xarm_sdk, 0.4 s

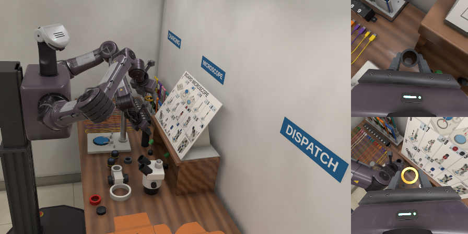R 486 -93 386, 43 44 -79, 72 -70 0, 47. L 533 79 93, 53 31 -79, 50 -87 -1, 44. Base. Camera 133 -1339 942, 33 83 -45, 94 -31 11
right.set_servo_cartesian([486.2, -92.9, 386.0, -180.0, -38.0, 45.8])
right.set_gripper_position(363)
left.set_servo_cartesian([532.6, 78.7, 93.2, -179.5, -38.1, 29.6])
left.set_gripper_position(336)
base.move(0.0, 0.0, 0.0)

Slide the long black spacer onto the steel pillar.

right.set_servo_cartesian([486.1, -92.9, 386.2, -180.0, -38.0, 45.8])
right.set_gripper_position(246)
left.set_servo_cartesian([516.4, 69.3, 116.4, -179.6, -38.1, 29.7])
left.set_gripper_position(218)
